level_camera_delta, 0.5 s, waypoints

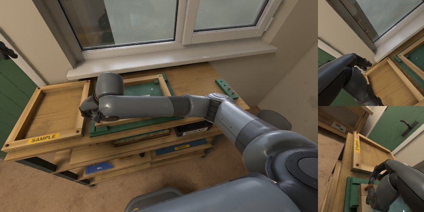R -255 433 292, -5 100 1, -96 -5 28, 0, tips 17 35 107, 25 55 108, 6 44 64, -13 42 57. L -428 183 292, 0 100 0, 24 0 -97, 96, tips 17 13 122, 29 -106 123, 6 -107 125, -18 -107 121. Base. Head -14 50. Camera 488, 0 77 64, 100 0 0

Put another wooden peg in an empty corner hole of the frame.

R499505502499500500500t501505498i500494497m500501499r500501500 L500500500 B500500500
